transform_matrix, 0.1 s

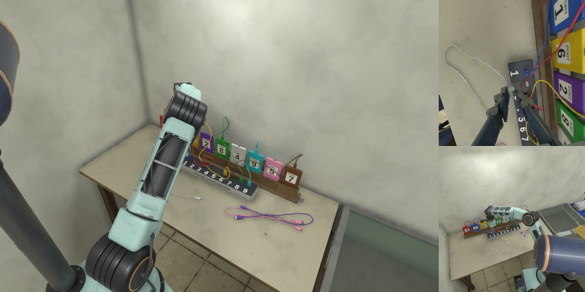R 511 377 143, 0 2 -100, 95 32 1, 15. Base. Camera -33 -328 865, 57 53 -62, 70 -71 3
matrix: -0.320 0.947 0.001 0.511 0.947 0.320 0.016 0.377 0.014 0.006 -1.000 0.143; gripper: 0.015
base: 0.000 0.000 0.000

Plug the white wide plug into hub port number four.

matrix: -0.176 0.984 -0.008 0.515 0.981 0.176 0.076 0.369 0.076 0.006 -0.997 0.144; gripper: 0.000
